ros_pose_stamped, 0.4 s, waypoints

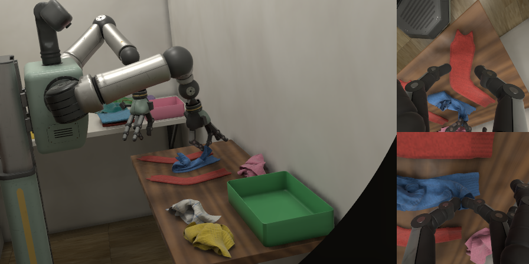R 558 22 66, 18 3 -98, 95 25 18, 0, tips 0 -11 143, 23 77 145, 0 5 144, -23 84 143. L 367 190 108, 0 -1 -100, 72 69 0, 36, tips 0 28 145, 23 -102 129, 0 -26 147, -23 -103 129. Base. Camera -3 -1859 686, 27 92 -27, 95 -30 -9
right_pose: {position: {x: 0.5582, y: 0.0222, z: 0.0664}, orientation: {x: 0.610, y: 0.787, z: 0.066, w: 0.061}}
right_gripper: {position: 0.0000}
right_thumb: {thumb_x: 0.0000, thumb_y: -0.0115, thumb_z: 0.1433}
right_index: {index_x: 0.0230, index_y: 0.0771, index_z: 0.1449}
right_middle: {middle_x: 0.0000, middle_y: 0.0054, middle_z: 0.1440}
right_ring: {ring_x: -0.0230, ring_y: 0.0838, ring_z: 0.1432}
left_pose: {position: {x: 0.3670, y: 0.1904, z: 0.1077}, orientation: {x: 0.391, y: 0.920, z: -0.003, w: 0.003}}
left_gripper: {position: 0.0359}
left_thumb: {thumb_x: 0.0000, thumb_y: 0.0277, thumb_z: 0.1451}
left_index: {index_x: 0.0230, index_y: -0.1024, index_z: 0.1289}
left_middle: {middle_x: 0.0000, middle_y: -0.0259, middle_z: 0.1467}
left_ring: {ring_x: -0.0230, ring_y: -0.1028, ring_z: 0.1290}
base: {forward: 0.0000, left: 0.0000, turn_left: 0.000}

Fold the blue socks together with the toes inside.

right_pose: {position: {x: 0.5330, y: 0.0174, z: 0.0762}, orientation: {x: 0.625, y: 0.768, z: 0.101, w: 0.095}}
right_thumb: {thumb_x: 0.0000, thumb_y: -0.0058, thumb_z: 0.1411}
right_index: {index_x: 0.0230, index_y: 0.0772, index_z: 0.1448}
right_middle: {middle_x: 0.0000, middle_y: -0.0008, middle_z: 0.1415}
right_ring: {ring_x: -0.0230, ring_y: 0.0888, ring_z: 0.1398}
left_pose: {position: {x: 0.3669, y: 0.1903, z: 0.1077}, orientation: {x: 0.391, y: 0.920, z: -0.003, w: 0.003}}
left_gripper: {position: 0.0358}
left_thumb: {thumb_x: 0.0000, thumb_y: 0.0273, thumb_z: 0.1447}
left_index: {index_x: 0.0230, index_y: -0.1025, index_z: 0.1288}
left_middle: {middle_x: 0.0000, middle_y: -0.0263, middle_z: 0.1468}
left_ring: {ring_x: -0.0230, ring_y: -0.1024, ring_z: 0.1296}
base: {forward: 0.0001, left: 0.0001, turn_left: 0.000}
